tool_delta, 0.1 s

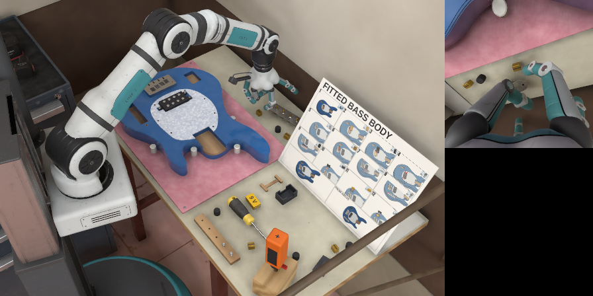R 102 1309 1387, 0 100 0, 61 0 79, 157, tips 0 25 109, 24 -8 146, 69 95 129, -69 95 129, -24 -7 147. Base. Camera 1354, -1 74 67, 100 2 0

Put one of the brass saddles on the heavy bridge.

R500500500500500500501t500503497i500500500m500500500r500500501l500500500
